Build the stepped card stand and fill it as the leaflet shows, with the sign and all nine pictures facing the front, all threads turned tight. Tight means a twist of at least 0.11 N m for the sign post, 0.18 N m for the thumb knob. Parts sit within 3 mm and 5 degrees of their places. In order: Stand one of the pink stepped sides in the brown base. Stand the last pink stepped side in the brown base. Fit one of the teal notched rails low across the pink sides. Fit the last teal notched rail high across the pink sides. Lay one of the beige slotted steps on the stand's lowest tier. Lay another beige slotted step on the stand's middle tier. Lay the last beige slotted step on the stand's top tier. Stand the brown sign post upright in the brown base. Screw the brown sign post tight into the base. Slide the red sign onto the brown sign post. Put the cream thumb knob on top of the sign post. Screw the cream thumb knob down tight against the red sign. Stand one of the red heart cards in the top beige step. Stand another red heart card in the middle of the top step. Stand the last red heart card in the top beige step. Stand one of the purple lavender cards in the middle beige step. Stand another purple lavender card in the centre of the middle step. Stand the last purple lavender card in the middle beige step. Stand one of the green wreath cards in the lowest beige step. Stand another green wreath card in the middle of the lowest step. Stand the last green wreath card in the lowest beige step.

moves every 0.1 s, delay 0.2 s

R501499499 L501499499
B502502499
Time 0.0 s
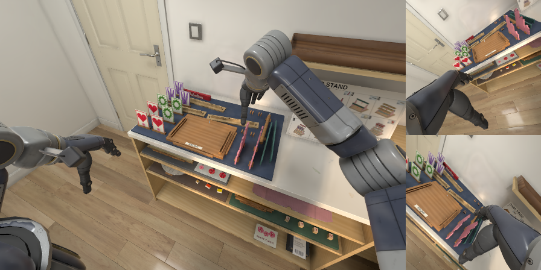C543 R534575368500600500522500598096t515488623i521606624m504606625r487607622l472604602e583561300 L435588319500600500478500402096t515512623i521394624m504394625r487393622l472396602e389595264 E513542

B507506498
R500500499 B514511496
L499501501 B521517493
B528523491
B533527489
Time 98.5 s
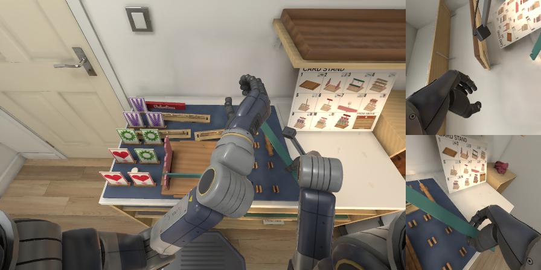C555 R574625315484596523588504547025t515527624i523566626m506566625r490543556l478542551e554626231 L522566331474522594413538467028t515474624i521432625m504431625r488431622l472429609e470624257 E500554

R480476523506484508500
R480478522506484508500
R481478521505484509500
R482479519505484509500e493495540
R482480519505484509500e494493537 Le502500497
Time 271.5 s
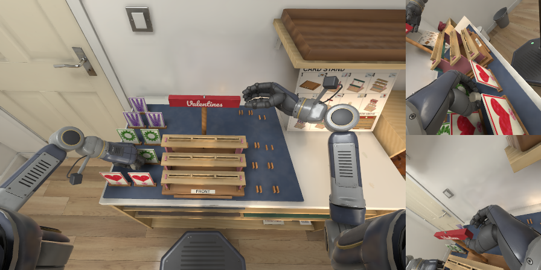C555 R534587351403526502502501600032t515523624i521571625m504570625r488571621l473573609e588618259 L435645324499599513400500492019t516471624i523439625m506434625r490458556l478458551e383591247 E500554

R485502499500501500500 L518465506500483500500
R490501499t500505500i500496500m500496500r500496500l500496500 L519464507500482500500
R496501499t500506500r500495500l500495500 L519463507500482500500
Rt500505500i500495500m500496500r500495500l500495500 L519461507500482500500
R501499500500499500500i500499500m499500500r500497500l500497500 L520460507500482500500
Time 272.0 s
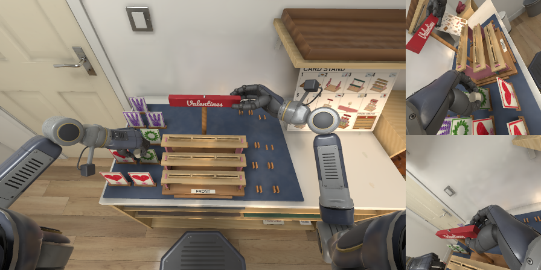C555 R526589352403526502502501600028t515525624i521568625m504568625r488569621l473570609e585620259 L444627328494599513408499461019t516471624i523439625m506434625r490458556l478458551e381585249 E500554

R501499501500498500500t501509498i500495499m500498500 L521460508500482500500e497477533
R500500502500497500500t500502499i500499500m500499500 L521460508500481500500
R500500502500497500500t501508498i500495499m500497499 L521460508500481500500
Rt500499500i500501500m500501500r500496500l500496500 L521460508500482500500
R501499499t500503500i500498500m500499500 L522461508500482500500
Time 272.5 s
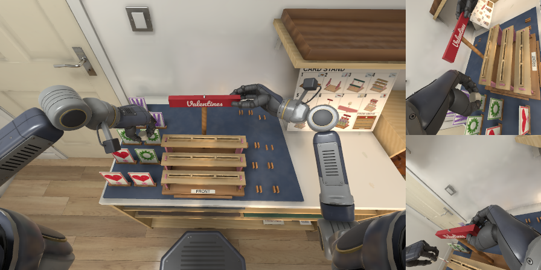C555 R526589352403526499499501600017t515532623i521564625m504565625r488565621l473567609e586619261 L455605333489599510427499432019t516471624i523439625m506434625r490458556l478458551e379574265 E500554

Rt500507498i500496499m500498500 L522463508500482500500e518462545
L523465509500482500500
Ri500496499r500498500l500498500 L523467510500482500500
Rt500503499i500497499 L523470511500482500500t500486496i500505499m500509497
Rt500502500i500498500l500499500 L524473511500482500500
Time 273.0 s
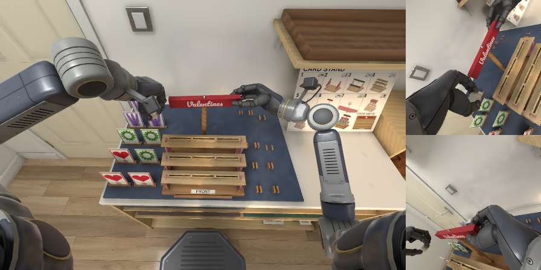C555 R526589353403526498498501600014t515534623i521564625m504564625r488561621l473563609e586618261 L467585338486599506454499411019t516471624i523439625m506434625r490458556l478458551e387556289 E500554

Rt500501500 L525476511500482500500
Rt500501500i500499500m500499500 L525478511500482500500e538471525
Rt500501500 L524481511501482501500e539473521
Rt499500500m500501500 L524485511501482501500e540478518
Ri499500500 L524488510500482500500
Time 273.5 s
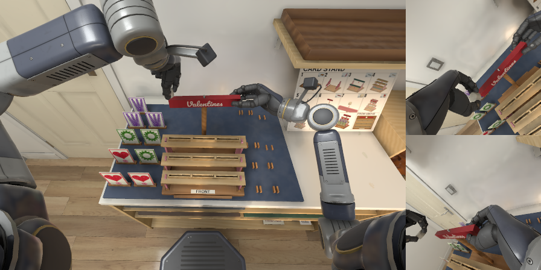C555 R526589352403526498498501600016t515533624i521564625m504564625r488560622l473561609e586618261 L480571344485599500487498401019t515471624i524440625m507434625r490458556l478458551e406539306 E500554

Rt500499500r500501500 L524492510500482500500
Rt501500500m500499500r500500501 L524497509500482500500
Rt500500501i500499500r500499500 L523502508500483500500
Rt500499500r500504500l500505500 L522506507501483501500e539498508
L519510506501482501500e535495504
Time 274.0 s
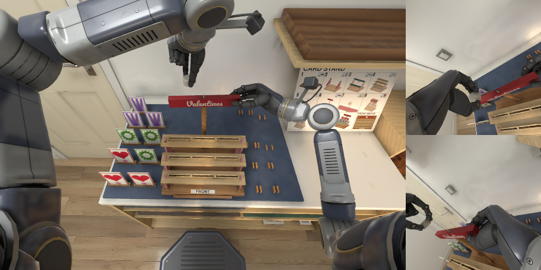C555 R526589352403526498498501600017t515532624i520564625m504564625r488560622l473561609e586618261 L494567350486599495522498402019t515471624i524440625m507434625r490458556l478458551e428531315 E500554

L515513504500483500500e530496502
L509514503500485499500e522501502
L504514501500488500500e515501501
L501513500500493500500e509499500
L499511499e502497499
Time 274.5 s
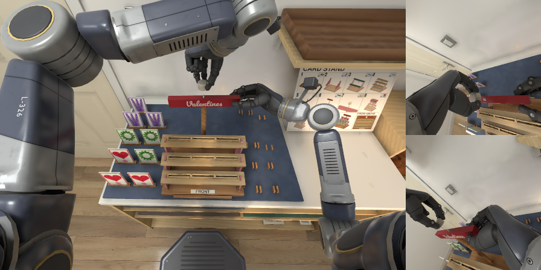C555 R526589352403526498498501600018t515531624i521563626m504564625r488564622l473566609e586618261 L502574353487599490551498414019t515471624i524440625m507434625r490458556l478458551e445530317 E500554

L498506498
hold
hold
hold
L499500499
hold
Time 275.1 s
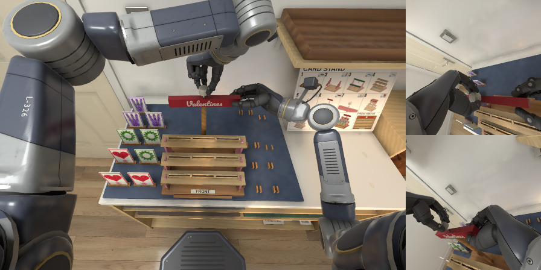C555 R526589352403526498498501600018t515531624i521563626m504564625r488564622l473566609e586618261 L502578353488599490554498416019t515471624i524440625m507434625r490458556l478458551e447529317 E500554

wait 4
R498500499
L498499498
R498499498
hold
hold
L500502498501500502500
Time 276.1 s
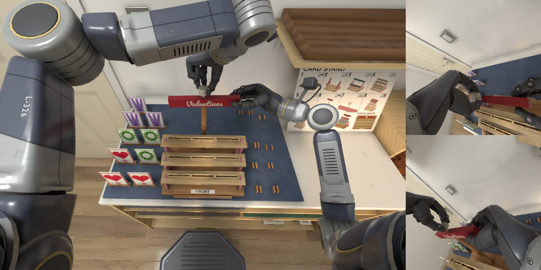C555 R525589352403526498498501600018t515531624i521563626m504564625r488564622l473566609e586619261 L502578353488599490554498416019t515471624i524440625m507434625r490458556l478458551e447529317 E500554

L502505498502500505500
L501505498
L500503498
L499503499
L499503499t502486497m499510496
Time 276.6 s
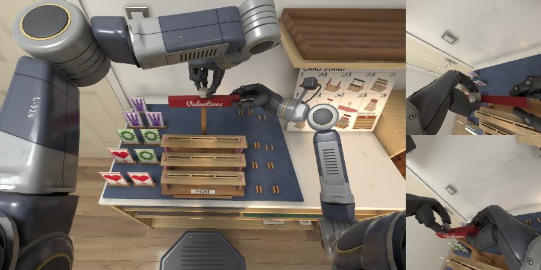C555 R525589352403526498498501600018t515531624i521563626m504564625r488564622l473566609e586619261 L502579353483598491554502416019t515471624i524440625m507434625r490458556l478458551e449529317 E500554

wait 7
Lt500493498i499502499m500505498
L498500499t499500500i500501500m500501500
Lt500501500i500499500m500499500
Lt500502500i500497500m500497500
Lt500503500i500496500m500496500
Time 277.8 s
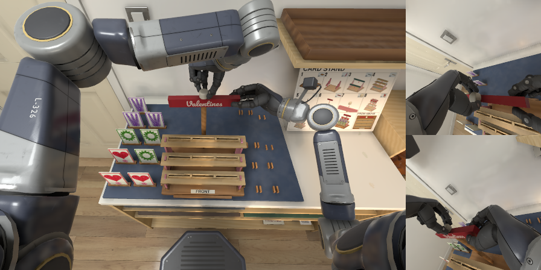C555 R525589352403526498498501600018t515531624i521563626m504564625r488564622l473566609e586619261 L503580353483598491554502416021t515473625i524439625m506434625r490458556l478458551e449530317 E500554

Lt500507500i500491500m500493500r500501502l500501501
Lt500505499i500492500m500496500r501503503l501503503
Lr500501506l501502505
Li500497500r500501504l500501503
Ll500500502
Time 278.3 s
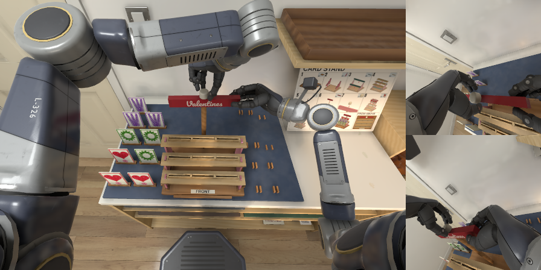C555 R525589352403526498498501600018t515531624i521563626m504564625r488564622l473566609e586618261 L502581353483598491554502416036t515479624i524430625m506427625r490460559l479461553e449530317 E500554

Lr500500502l500500502
Lt500500501r500500502
L498499498501500498500r500500502l501500502
L497499497504500493500t500499500r500500502
L495500496505500489500r500500502l500500502
L495500496505500488500r500500502
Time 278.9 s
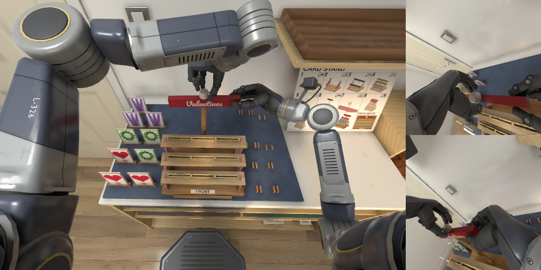C555 R525589352403526498498501600018t515531624i521563626m504564625r488564622l473566609e586618261 L502581353486599493554502416037t515479625i524428625m506427625r490460564l479461558e448530317 E500554

L496500497504500491500l500500501
hold
hold
L500499499
Lt500496500i500504500m500505500
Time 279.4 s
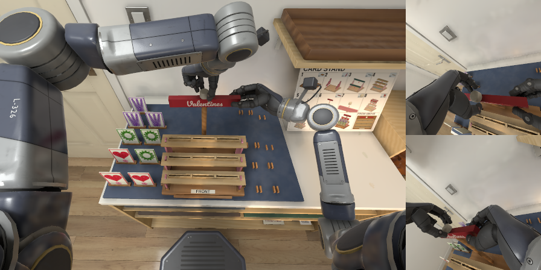C555 R525589352403526498498501600018t515531624i521563626m504564625r488564622l473566609e586619261 L502581352500600500554499416036t515478624i524428625m506427625r490460566l478461559e439531317 E500554

hold
Lt500496500i500504500m500505500
Lt500496500i500504500m500505500
Li500504500
Lt500499500i500501500m500501500
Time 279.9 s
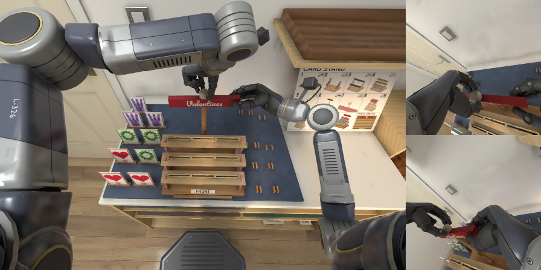C555 R525589352403526498498501600018t515531624i521563626m504564625r488564622l473566609e586619261 L502581352500600499554499416027t516474624i524432625m506433625r490460566l478461559e439531317 E500554

Lt500494498i499501499m500503498r500500499l500500499
Lt501486496i499505498m500507497r500500497l501500497
Lt501482494i499508498m500509496
Lt501483495r500500497l501499497
Lt501483495m500510496r500500497
Lr500500497l501500498
Lt502483495r500500497l500500498
Lm499509497l500500498
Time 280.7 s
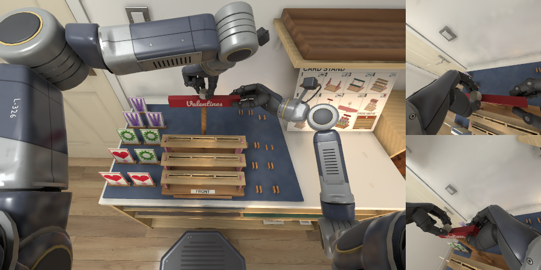C555 R525589352403526498498501600018t515531624i521563626m504564625r488564622l473566609e586618261 L502581352500600499554499416020t515471624i524436625m506435625r490460561l479460555e439532317 E500554

L499499499500511500500r500499497l500500498e489498498
L499499499500532500500
L499499499500547499500t501484495m500508497l500499499e456505491
L498499499500551499500
L499499499501551499500t500485496i499505499r500499499l500499499e456519488
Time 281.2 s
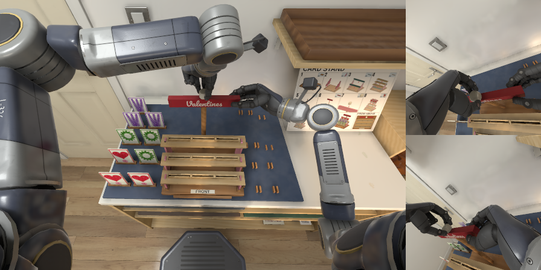C555 R525589352403526498498501600018t515531624i521563626m504564625r488564622l473566609e586619261 L502581352499600499525499403020t517471624i524436625m506436625r490459558l479460552e433532316 E500554

L500499499500550499500t499486496m500507498l500499499
L500499499500548499500r499499499e472527491
L500499499500547499500t498487496r499499499
L500499499500547499500t498488497i499505499m500506498r500499499
L500499500500547499500t498489497r500499499
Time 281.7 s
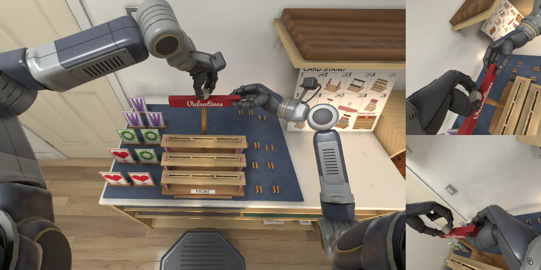C555 R525589352403526498498501600018t515531624i521563626m504564625r488564622l473566609e586619261 L502581352499600500436499423020t517471624i524436625m506436625r490458556l478459551e411542310 E500554

L500499499500548500500i499504498e515522509
R500500499 L500499499500549500500t497490497i500504499m500505498
L500499499500551500500
L500499499500552500500e543499517
L500500499500552500500t498492498i499503499m500504498
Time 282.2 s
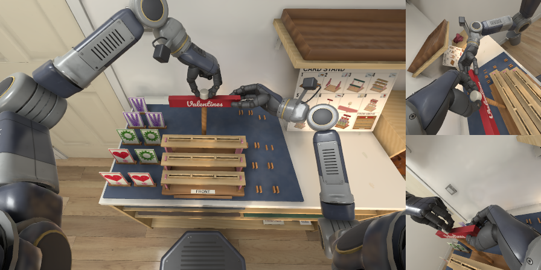C555 R525589352403526498498501600018t515531624i521563626m504564625r488564622l473566609e586619261 L502581352500600500400500504020t517471624i524435625m506436625r490457556l478459551e415555313 E500554

Re500500501 L500499498500552500500t499498499i500501499m500502499e555484513
L500499498500545501500t500501500i500499500m500499500
L500499498500508501500t500502500i500498500m500498500e511493502
L500499498500470501500t500503500i500497500m500497500
L497499497500453501500t499504500i500496500m500496500e451510489
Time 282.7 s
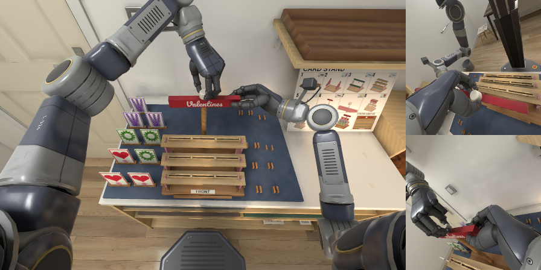C555 R525589352403526498498501600018t515531624i521563626m504564625r488564622l473566609e585619261 L502581352501600500437501577023t517473624i524434625m506435625r490457556l478459551e440551320 E500554

L497499497500449501500t499505500i500496500m500494500r500501504l500500503
L499499498500448500500i500497500r500501503l500501503
L500499498500448500500t499502500r500502506l501502506e463494484
L500500498500450500500r500501504
L500500498500453500500l500500503e482476489
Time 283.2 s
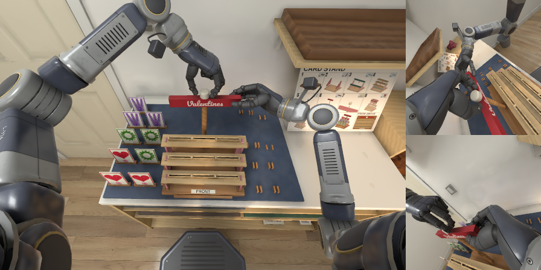C555 R525589352403526498498501600018t515531624i521563626m504564625r488564622l473566609e586619261 L502581352500600500400500498035t516478624i524429625m506428625r490458559l478459554e418554315 E500554

L500500499500454500500r500500502l500500502
L500499499500455500500m501500500r500500502
L501499498500454499500r500500502e514482505
L501500499500451500500r500500502l501500501
L500500499500448500500t499496500i500504500m500505500
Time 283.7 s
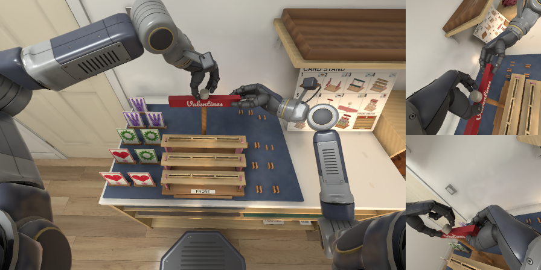C555 R525589352403526498498501600018t515531624i521563626m504564625r488564622l473566609e586619261 L502581352500600499438499421036t516479624i524428625m506427625r490459564l478461559e410541309 E500554

L500499499501448500500
L500499499500448501500i499504500m500505500e549483512
L500499499499448501500t500497500i499504500m500505500
L500499498500460501500t500497500i500504500
L499500498500481501500
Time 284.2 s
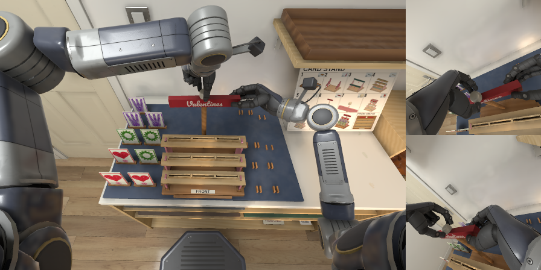C555 R525589352403526498498501600018t515531624i521563626m504564625r488564622l473566609e586619261 L502581352501600500530500405027t515475624i524433625m507433625r490459566l479461559e429532315 E500554

L498500498t501499500i500499500
L498500498499499500500t501493498i499502499m499505498r500500499l500500499
Lt502486497i499506499m499508497r500500497l500500497
Lt501487497i499506499
L499499499500512500500r500500497l501500497e490498498
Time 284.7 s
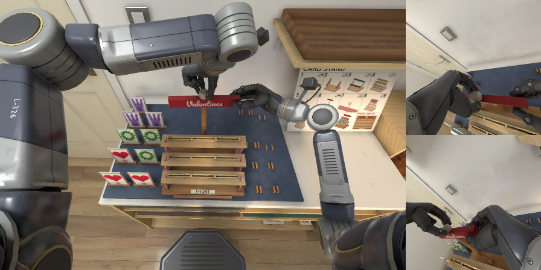C555 R525589352403526498498501600018t515531624i521563626m504564625r488564622l473566609e586619261 L502581352500600500555500416022t515473624i523436625m506436625r490459565l479461559e439532317 E500554

L499499499500533500500t501488497i499506498m500507497r500500497
L499499499500547500500m500507498l501499498e455505491
L498499499500551499500t500489497i500505498m500506498r500500497l500500498
L499499498500550499500i500505499l500500498e456518488
L500499498501549499500t499488497m500506498r500499497l500500498
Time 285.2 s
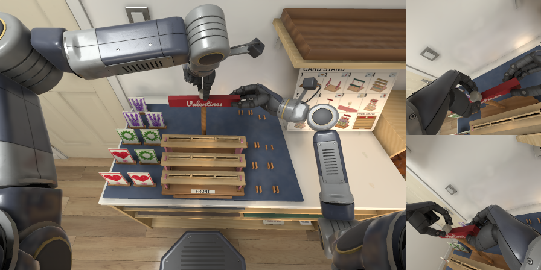C555 R525589352403526498498501600018t515531624i521563626m504564625r488564622l473566609e586619261 L502581352499600499505499400020t516472624i523437625m506437625r490460560l479460555e428532315 E500554

L500499499501549499500t499487496i499507498l500499498
L499499499500548499500t499488497i499506498e483530495
L499499499500547500500t499489497r499499499l500499499
L499499499500547500500i499505499m500506498l500499499
L500499499500547500500t499490498r500499499e515523509
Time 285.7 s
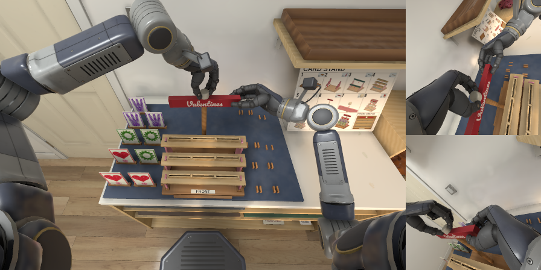C555 R525589352403526498498501600018t515531624i521563626m504564625r488564622l473566609e586619261 L502581352500600499423499436020t515472624i524436625m506437625r490459557l479459552e410545310 E500554

L500499499500549499500r500499499
L500499499500551500500t499491498m500505498e535507516
L499500499500552500500t498492498i499505499
L500499499500552500500t499494499i500503499m500503499e549491516
L500499499500552501500t500498500i500501500m500501500
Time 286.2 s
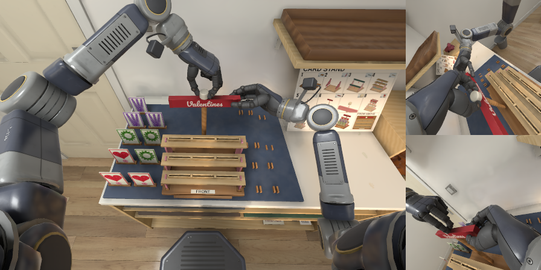C555 R525589352403526498498501600018t515531624i521563626m504564625r488564622l473566609e586619261 L502581352500600500403500523021t515472624i524436625m506437626r490457556l478458551e419556315 E500554

L500499498500545501500t500501500i500499500m500499500e553482509
L499499498500509501500t500502500i500498500m500498500
L498499498500470501500t499503500i500497500m500497500e466507495
L496499498500452501500t500504500i500496500m500495500
L497499497500448500500t500505500i500495500m500493500r500501504l500501504e450508485
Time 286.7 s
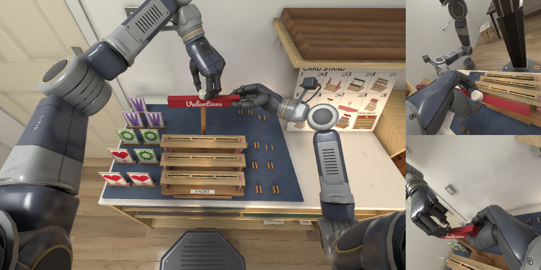C555 R525589352403526498498501600018t515531624i521563626m504564625r488564622l473566609e585619261 L501581352500600500428500569025t516474624i524434626m506435626r490457556l478458551e438551320 E500554

L500499497500448500500t500503500l500501503
L501500498500449500500r500500505l501502506e463494484
L501500499500450500500r500500504
L500500499500452500500r500500503l500500503
L500500498500454499500r500500502l500500502e491470492
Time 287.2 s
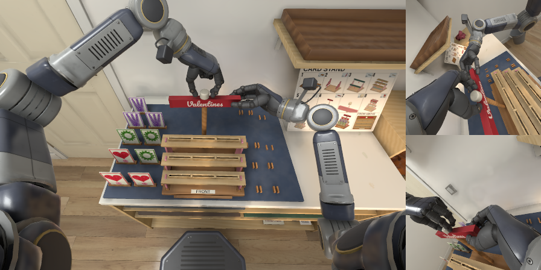C555 R525589352403526498498501600018t515531624i521563626m504564625r488564622l473566609e586619261 L502581352499600500402499479036t516479624i524428626m506427626r490458561l479460556e414553313 E500554

L500499498500455499500r500500502
L500499498500454500500e514481505
L501500499500451500500r500501501
L501500499500449500500t500495500i500506500m500506500r500501501l500500501
L500499499500448501500r500501501
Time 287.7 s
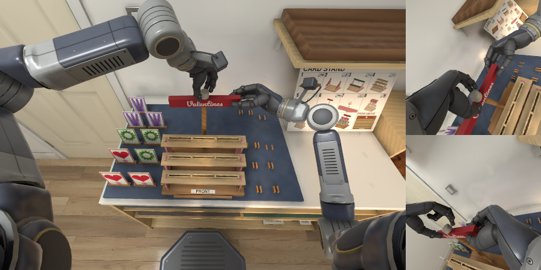C555 R525589352403526498498501600018t515531624i521563626m504564625r488564622l473566609e586619261 L502581352500600499454499411036t515479624i524428626m506427626r490458565l478461559e412540310 E500554

L500499499500448501500t499495500i500507500m500506500e549483512
L500499499500448500500t499496500m500504499
L500499498500471501500t500499499i500502499m500502499
L499500498500513501500t501493498i499503498m500503498r500500499l501500499
L498500498499542500500t501489497i499505498m500506497r500500497l501500497e460505492
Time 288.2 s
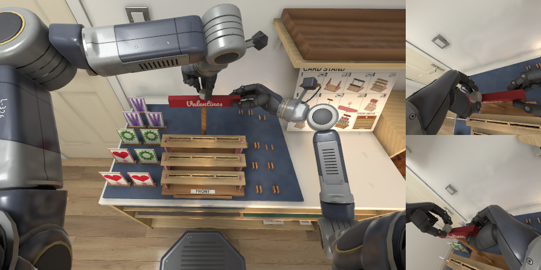C555 R525589352403526498498501600018t515531624i521563626m504564625r488564622l473566609e586619261 L502581352501600500544500410024t514474625i524436626m506435626r490460566l478461560e434531316 E500554

L497499498499550500500t501485496i499507498m500508497
L498499498500551500500t500483495i499508498m500508497r500500497l501500497e456519488
L499499499500550500500i499509498m500509497r500500497
L499498499500549499500l500500498e469528490
L499498500500548499500r500500497l500500498
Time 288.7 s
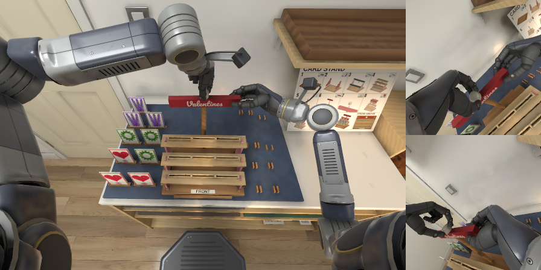C555 R525589352403526498498501600018t515531624i521563626m504564625r488564622l473566609e586618261 L502581352499600500468499405020t517471624i524437625m506436625r490460562l479461556e418536313 E500554

L498498500500547499500t499486496i499507498m500508497l500500498
L499498500500547499500t498488497i499506498m500507498r500499497l500499498
L499499500500547499500t498489497i499505498m499506498l500499498e515524509
L499499500499549499500t498490498l500499498
L499499500499551500500t497491498i499504499m500505498r500499499e533506515
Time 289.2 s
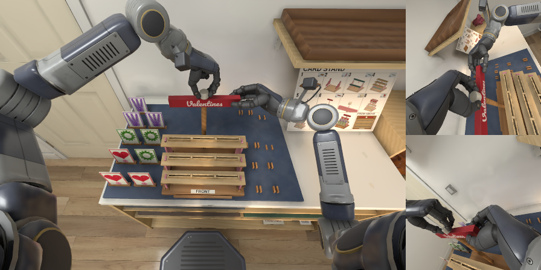C555 R525589352403526498498501600018t515531624i521563626m504564625r488564622l473566609e586619261 L502581352499600500406499466020t516472624i524438625m507436625r490459558l479460553e411552311 E500554

L500499500499552500500t497492498l500499499
L500498500499552500500t498494498i499503499m500504498
L500499500499553499500t499498500i500502500m499502500
L500499499499549499500t500501500i500500499m499500500r500501500l500501501e556481509
L500498498500530500500t500503500i500499500m500499500
